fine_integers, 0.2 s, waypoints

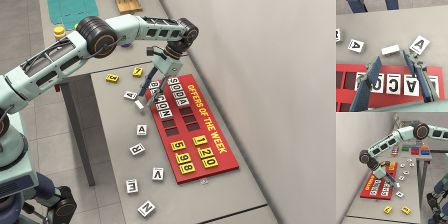R 529 138 54, -57 -9 -81, -13 99 -1, 56. Base. Camera 208 -770 1007, 28 62 -73, 91 -41 0
52902,13819,5434,1661,-25169,678,5572,0,0,0

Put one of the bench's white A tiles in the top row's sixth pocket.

52191,13696,4434,1771,-25168,711,5575,-13,-22,0
